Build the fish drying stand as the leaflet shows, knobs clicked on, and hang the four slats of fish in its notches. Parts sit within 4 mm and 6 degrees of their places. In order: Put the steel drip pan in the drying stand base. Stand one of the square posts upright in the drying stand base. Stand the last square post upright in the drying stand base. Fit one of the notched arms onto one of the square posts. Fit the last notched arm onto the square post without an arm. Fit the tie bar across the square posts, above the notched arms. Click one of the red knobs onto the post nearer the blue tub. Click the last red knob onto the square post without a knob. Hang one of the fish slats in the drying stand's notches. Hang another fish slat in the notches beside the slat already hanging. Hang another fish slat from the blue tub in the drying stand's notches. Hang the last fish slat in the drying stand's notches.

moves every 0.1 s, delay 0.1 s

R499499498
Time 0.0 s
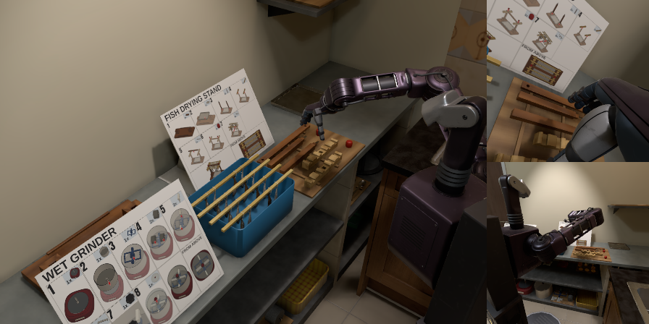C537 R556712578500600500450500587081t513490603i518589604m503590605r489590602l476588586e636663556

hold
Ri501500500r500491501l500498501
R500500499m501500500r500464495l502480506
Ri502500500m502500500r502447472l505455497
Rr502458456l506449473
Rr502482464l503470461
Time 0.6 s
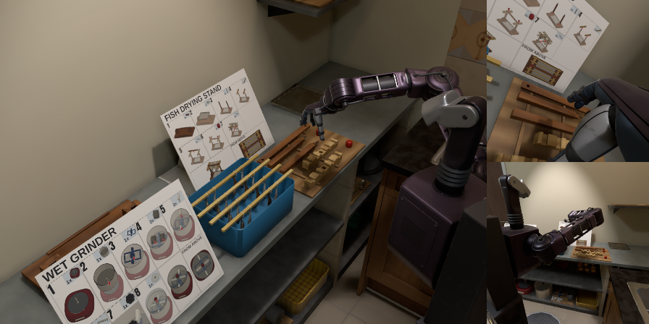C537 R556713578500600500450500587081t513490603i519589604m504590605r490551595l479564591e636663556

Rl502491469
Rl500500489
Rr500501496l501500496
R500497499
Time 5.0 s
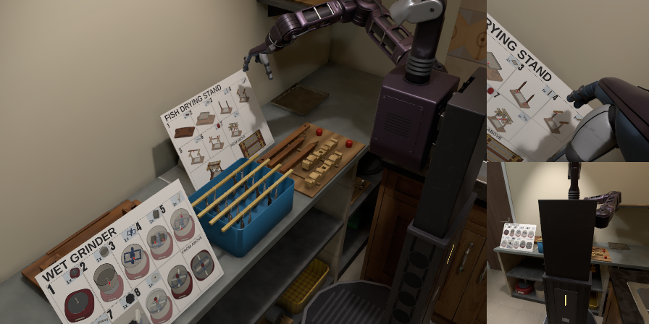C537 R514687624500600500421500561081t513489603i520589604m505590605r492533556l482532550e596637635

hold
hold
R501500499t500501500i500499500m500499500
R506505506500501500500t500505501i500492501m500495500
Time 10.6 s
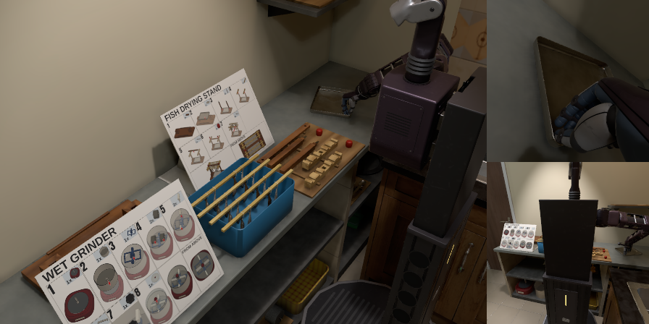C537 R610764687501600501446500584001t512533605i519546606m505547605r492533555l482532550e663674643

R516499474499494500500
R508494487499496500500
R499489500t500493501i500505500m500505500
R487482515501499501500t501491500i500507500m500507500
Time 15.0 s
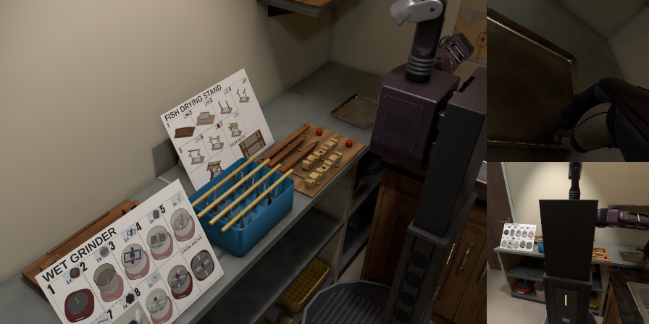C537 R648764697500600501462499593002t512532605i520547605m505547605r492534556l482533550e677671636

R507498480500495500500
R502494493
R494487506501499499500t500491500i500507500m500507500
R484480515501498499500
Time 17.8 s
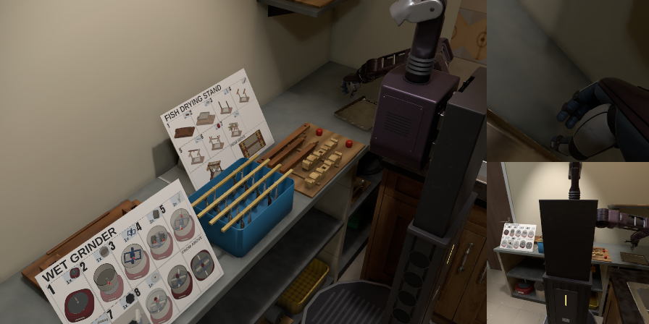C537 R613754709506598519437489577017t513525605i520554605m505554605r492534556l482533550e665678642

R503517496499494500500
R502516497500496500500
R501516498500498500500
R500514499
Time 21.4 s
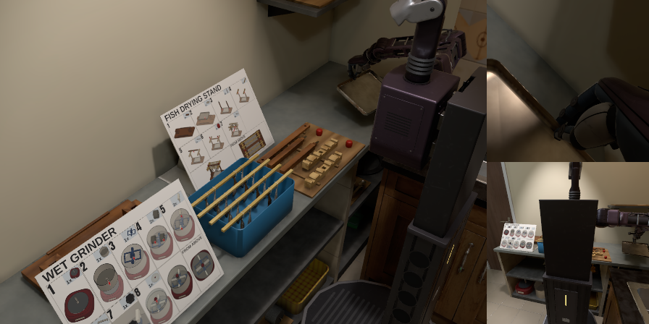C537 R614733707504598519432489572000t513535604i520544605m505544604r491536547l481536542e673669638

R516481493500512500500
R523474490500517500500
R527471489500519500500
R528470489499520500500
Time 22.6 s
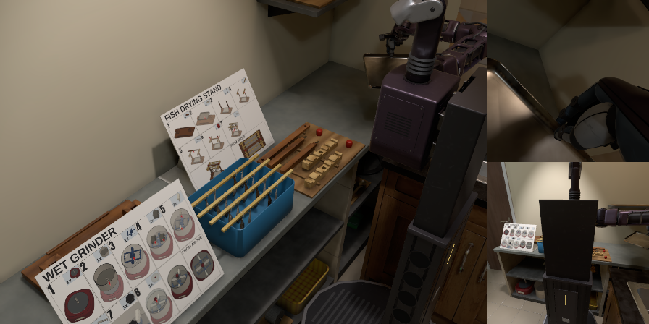C537 R647700696514598510504489599000t513535604i520544605m505544605r491536547l481536542e691658623

R528470489499521500500e505481490
R528471490499520500500e503472489
R524473491500518500500e500468490
R519478493500515500500e498469491
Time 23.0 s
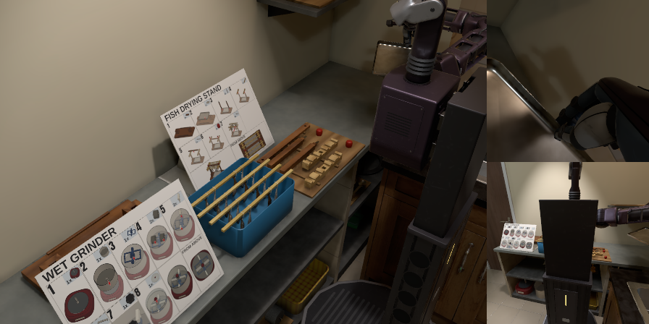C537 R659689692516598506532489594000t513535604i520544605m505544605r491536547l481536542e692647619

R511485495499510500500e497479494
hold
R500498499
hold
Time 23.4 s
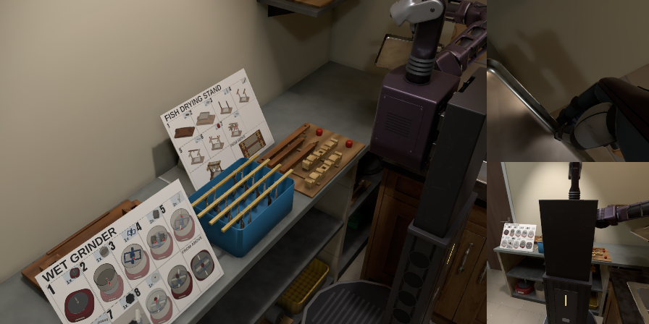C537 R662685691517599504540490591000t513535604i520544605m505544605r491536547l481536542e691642617

hold
R499499499
hold
B499503505
B498512519
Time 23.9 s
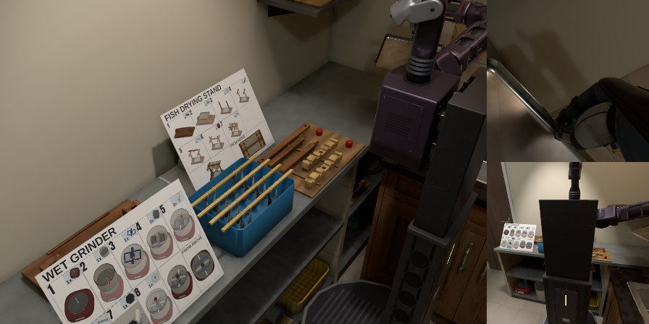C537 R662685691517598504540490591000t513535604i520544605m505544605r491536547l481536542e691642617

B496524537
B494534551
Rt504540471m499483489 B493538558
B494536555
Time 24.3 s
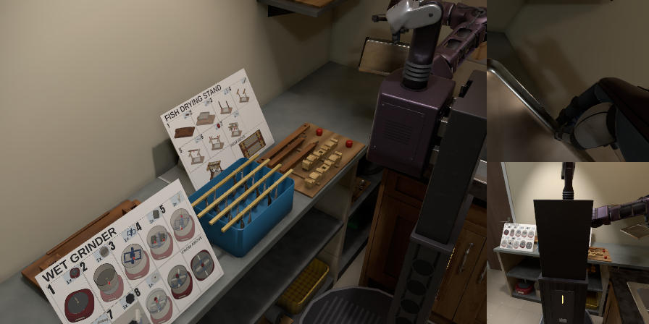C537 R637685685516598506529490595000t513535604i520544605m505544605r491536547l481536542e679642615

R501500500500500501500 B495529544
B497517526
B499507513
B502509517
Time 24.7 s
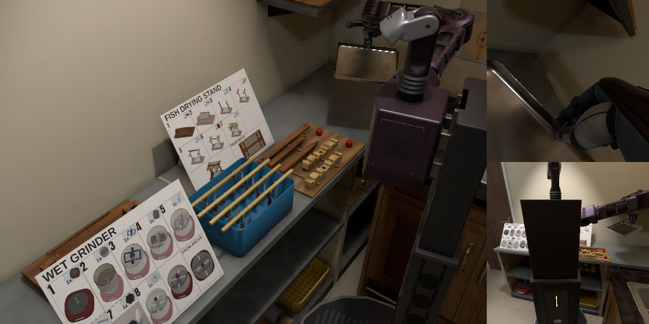C537 R615685675515599508518489598000t512535604i520544605m505544605r491536547l481536542e661642611

B504521534
B506531550
B506536557
B506535555
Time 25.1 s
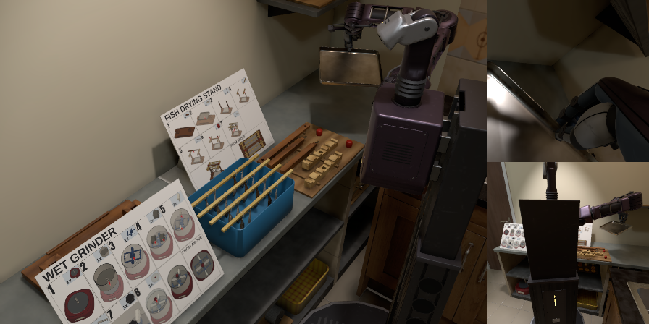C537 R586685665514599510505489599000t512535604i520544605m505544605r491536547l481536542e641642606

B505529545
B503516526
B502507513
B506509517
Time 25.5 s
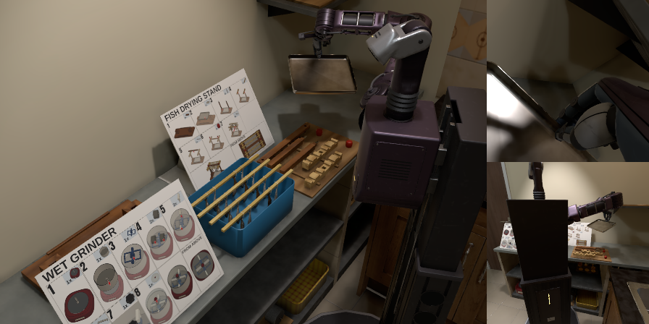C537 R567685655513598511496489599000t512535604i520544605m505544605r491536547l481536542e627642602

B512518534
B518528551
B520533558
B519532554
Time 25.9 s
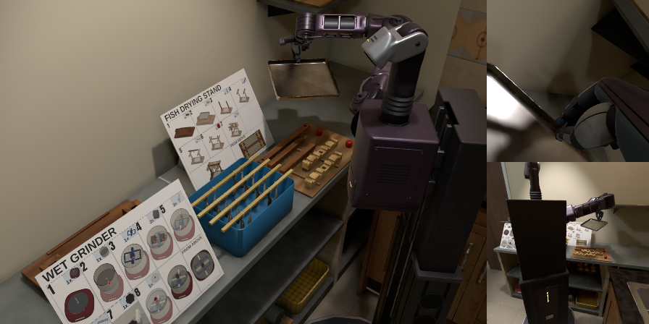C537 R543685643511599512485489598000t512535604i520544605m505545605r491536547l481536542e611642597

B515525543
B509514525
B505506513
B509507518
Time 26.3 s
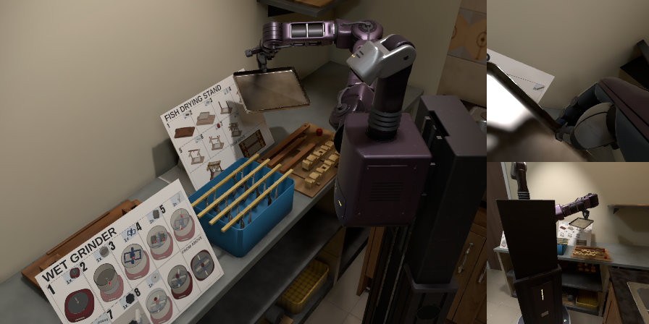C537 R518685627510599514474489596000t512535604i520544605m505545605r491536547l481536542e588642588

B519514536
B527522552
B530525557
B528524552
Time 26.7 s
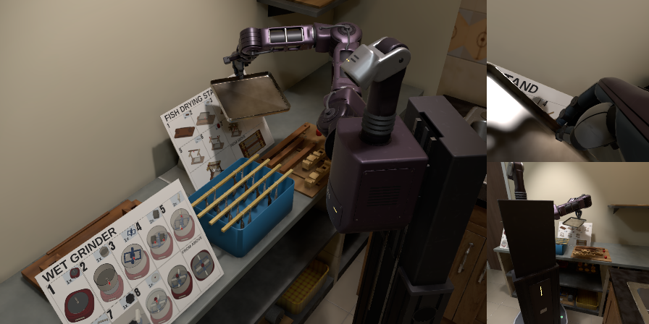C537 R489685607508599515461489591000t511535604i520544605m505545605r491536547l481536542e564642579

B521518539
B511509521
B506504512
B512505521
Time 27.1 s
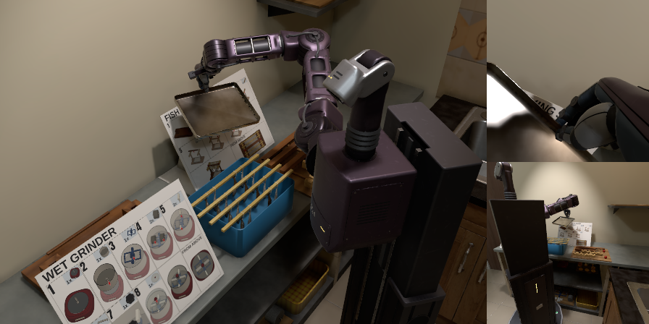C537 R473685594507599516454489588000t511535604i520544605m505545605r491536547l481536542e550642571

B522511539
B530516553
B534518558
B531516553
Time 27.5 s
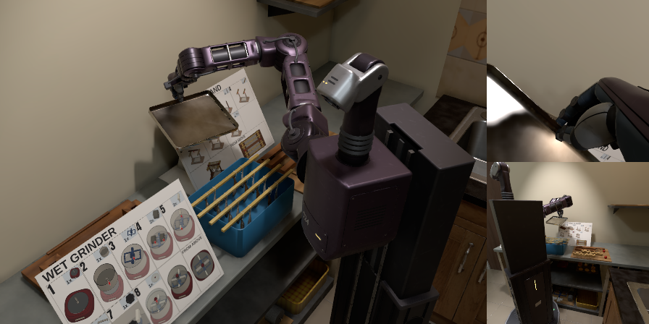C537 R450685574505599516444489582000t511535604i520544605m505545605r491536547l481536542e532642562

B524513541
Rt507540472m499482489 B512507522
B506503512
B511502519
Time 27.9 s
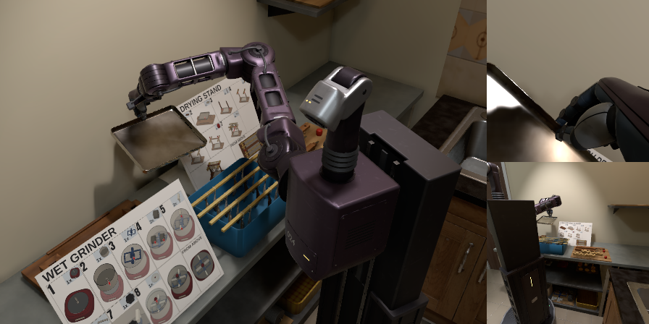C537 R431685553503599517435489576000t512535604i520544605m505545605r491536547l481536542e511642548

B523505537
B533509552
B537511559
B535510556
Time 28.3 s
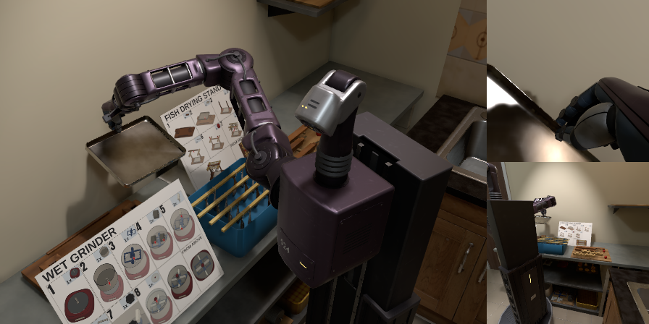C537 R412685532501599517427490568000t512535604i520544605m505545605r491536547l481536542e496642538

B527507544
B516504526
hold
hold
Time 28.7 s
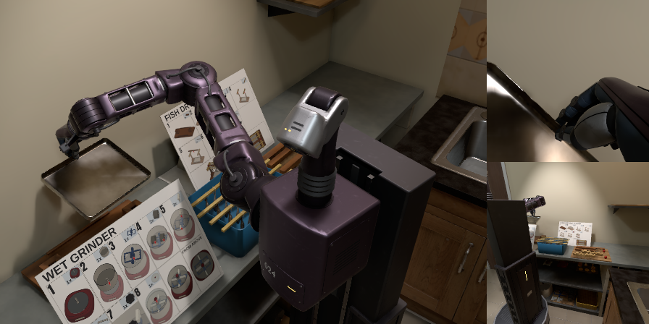C537 R395685506500599517420489559000t512535604i520544605m505545605r491536547l481536542e476642520

hold
R500499498
hold
hold
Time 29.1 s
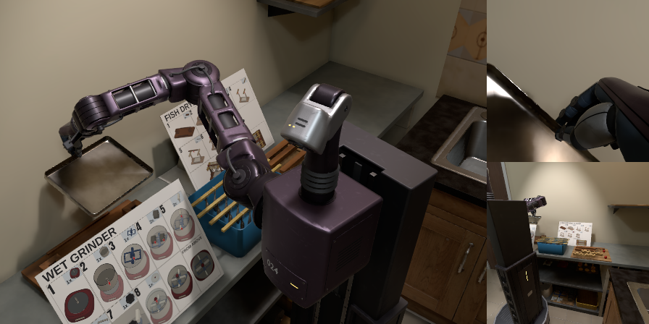C537 R397685508499599517420489559000t512535604i520544605m505545605r491536547l481536542e476642520

hold
hold
hold
hold
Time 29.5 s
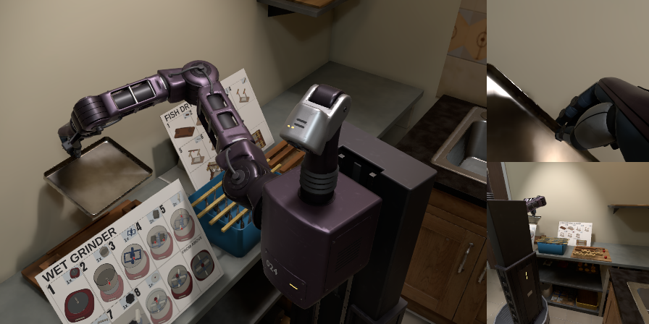C537 R396685508499599517420489559000t512535604i520544605m505545605r491536547l481536542e476642520

R498511499500501499500e497495497
R495525501e492491493
R491540502501502499500e484491489
R489549503501503499500e478501489
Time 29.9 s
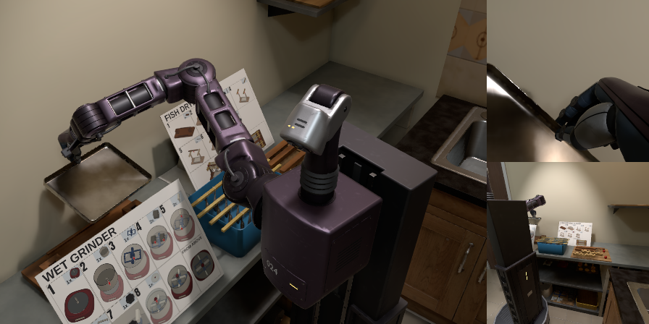C537 R394694509500598517421490561000t512535604i520544605m505545605r491536547l481536542e473639518

R488555503501504499500
R488555503501504499500
R488554503501504499500
R489552503501503499500
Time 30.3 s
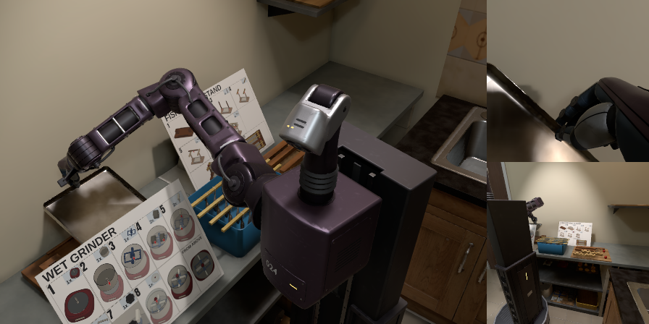C537 R390714510502598519424490564000t512535604i520544605m505545605r491536547l481536542e465645515

R493544502501502499500
R496532500
R499517500
hold
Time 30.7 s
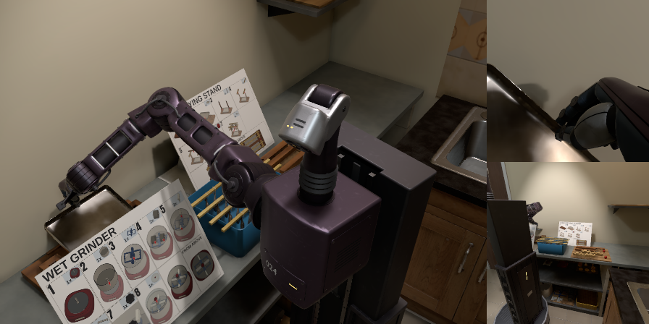C537 R387731512504598520426490566000t512535604i520544605m505545605r491536547l481536542e458656513

hold
hold
hold
hold
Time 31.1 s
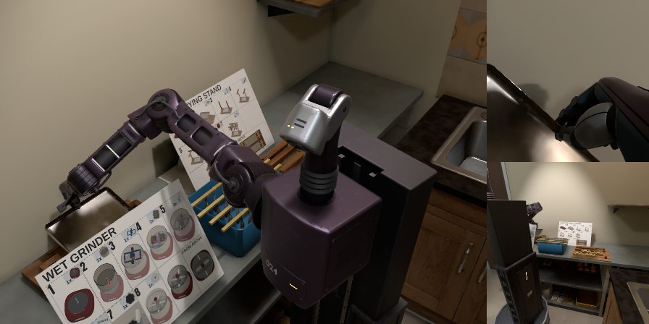C537 R387732512504598520426489566000t512535604i520544605m505545605r491536547l481536542e457657513

R500498498
hold
hold
hold
R501502500501500499500
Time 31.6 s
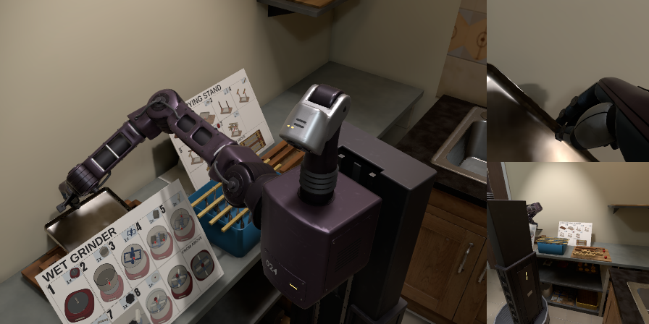C537 R387732511504598520426489566000t512535604i520544605m505545605r491536547l481536542e457657513

R501507500
R501514500
R501518499500500499500t508540472
R501519499
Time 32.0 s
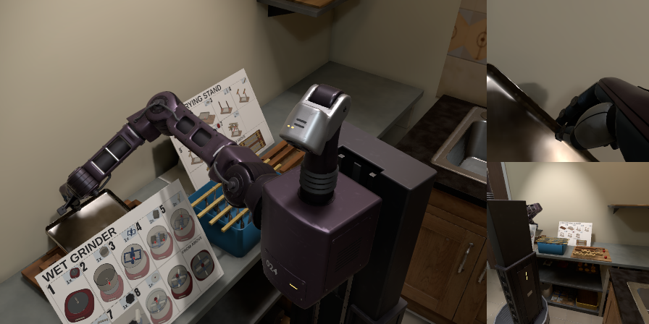C537 R387736512504598521425489566000t512535604i520544605m505545605r491536547l481536542e456660512

R501519499
R501520499
R501517499
R501510499
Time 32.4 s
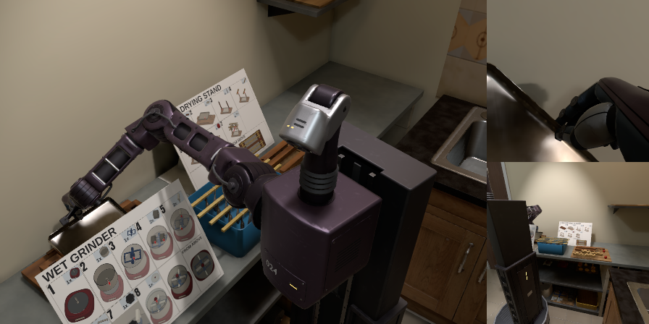C537 R387743512505598521426490566000t512535604i520544605m505545605r491536547l481536542e454664511

hold
hold
R501499499
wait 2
R499507501500499500500
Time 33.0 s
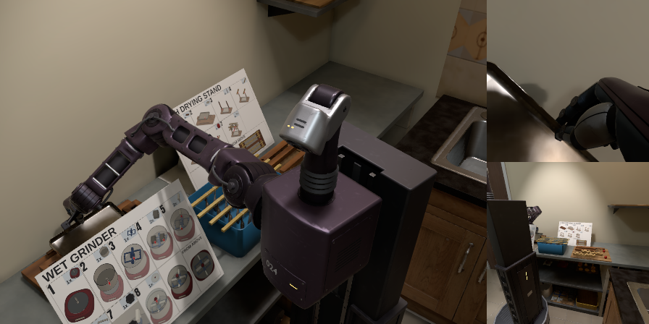C537 R387746512505598521426490566000t512535604i520544605m505545605r491536547l481536542e454666510

R498515502500499501500
R499521502499499501500
R500520500
R500516500
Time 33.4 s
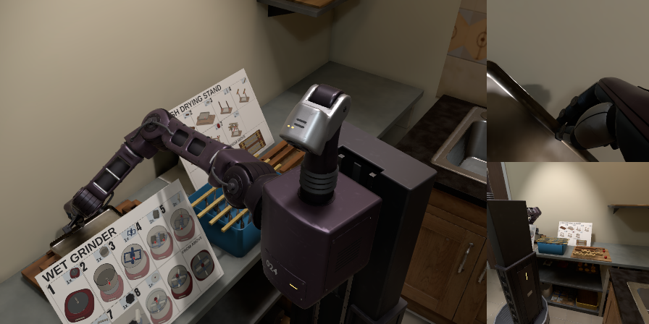C537 R386752513504598520425490565000t512535604i520544605m505545605r491536547l481536542e452671509

R500512499500499500500
R501506500
R501502500m499481487
R501499499500500501500
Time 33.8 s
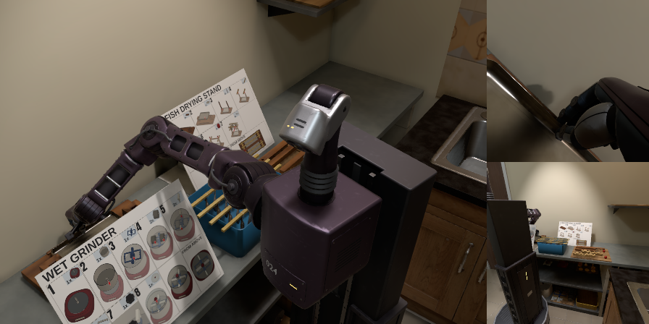C537 R386757513504598520424490564000t512536604i520544605m505545605r491536547l481536542e452673508

hold
hold
hold
R499499499
R498499498500499500500t506532481i496483491m499485491
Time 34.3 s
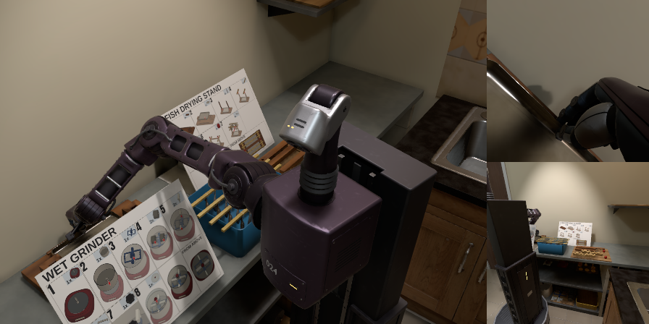C537 R386757513503598520424489564000t512536604i520544605m505545605r491536547l481536542e452673508

Rt502512496i499494498m500495498
Rt500499500i500501500m500501500
Rt500497500i500503500m499503500
Rt500496500i500505500m500505500
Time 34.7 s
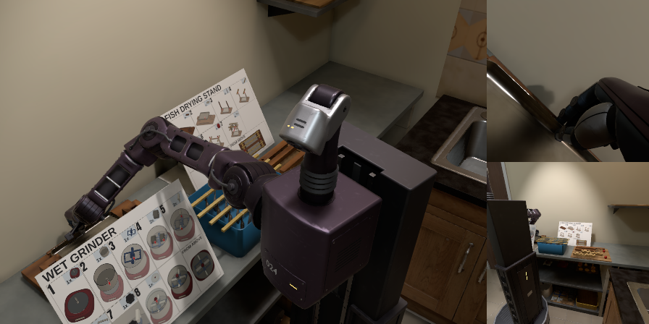C537 R385757512503598520424490564000t512534605i520545606m505546606r491536547l481536542e452674508

Rt500492499i500508499m500508499r500499503l500499503
Rt501493500i500507500m500504500l501497503
Rt501496500i500504500r500499505l500499503
R501498499i500501500l501499504
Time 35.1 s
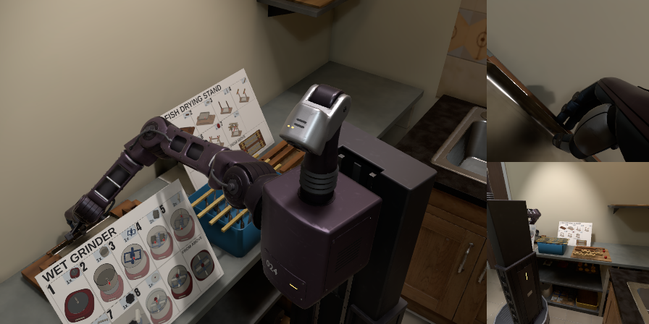C537 R385757512503598520424490564015t512526604i520553605m505553605r491535550l482534545e452674508

R501487499i500499500
R503475497499499500500t500494500i500505500m500506500r500500502l501499503
R511467491495494501500i500506500m500507500
R521465484491489501500r500500502
